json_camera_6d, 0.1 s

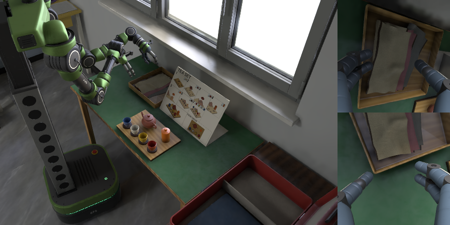R -256 -264 2008, 39 70 60, 42 44 -79, 69, tips 0 -44 146, 12 42 147, -12 42 147. L -112 -348 2091, 42 73 54, 65 17 -74, 69, tips 0 44 145, 12 -43 146, -12 -43 146. Base. Camera 1338, 0 -73 -69
{"right": {"position": [-0.256, -0.264, 2.008], "rotation": [0.818, -0.560, 0.128, 0.424, 0.438, -0.793], "gripper": 0.069, "thumb": [0.000, -0.044, 0.146], "index": [0.012, 0.042, 0.147], "middle": [-0.012, 0.042, 0.147]}, "left": {"position": [-0.112, -0.348, 2.091], "rotation": [0.631, -0.665, 0.400, 0.651, 0.173, -0.739], "gripper": 0.069, "thumb": [0.000, 0.044, 0.145], "index": [0.012, -0.043, 0.146], "middle": [-0.012, -0.043, 0.146]}, "base": [0.000, 0.000, 0.000]}

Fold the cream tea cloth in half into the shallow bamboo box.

{"right": {"position": [-0.258, -0.264, 2.006], "rotation": [0.818, -0.560, 0.128, 0.424, 0.438, -0.793], "gripper": 0.071, "thumb": [0.000, -0.045, 0.146], "index": [0.012, 0.043, 0.147], "middle": [-0.012, 0.043, 0.147]}, "left": {"position": [-0.114, -0.348, 2.089], "rotation": [0.631, -0.665, 0.399, 0.651, 0.173, -0.739], "gripper": 0.071, "thumb": [0.000, 0.045, 0.145], "index": [0.012, -0.043, 0.146], "middle": [-0.012, -0.043, 0.146]}, "base": [0.000, 0.000, 0.000]}
